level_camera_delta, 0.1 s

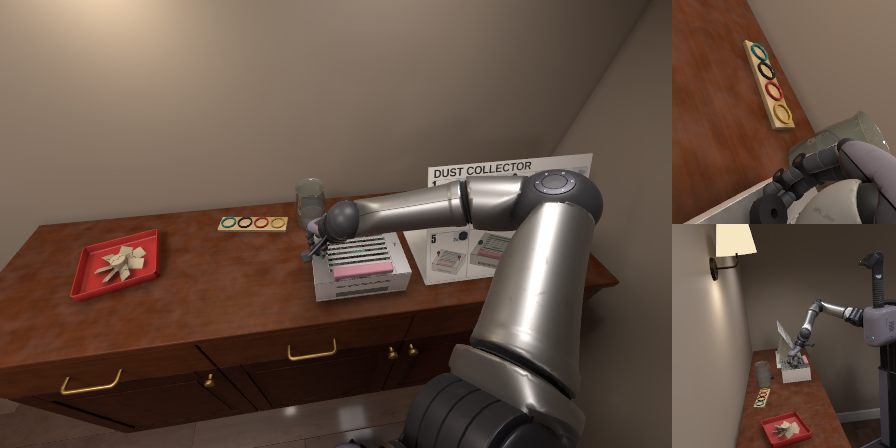R -43 528 427, 0 100 0, -52 0 86, 22, tips 13 20 105, 20 55 106, 6 55 106, -8 34 55. Base. Head -33 46. Camera 1485, 0 72 70, 100 0 0

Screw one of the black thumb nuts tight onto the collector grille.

R500501500500505500483t501514496i499494497m499495497r500500498 B500500500
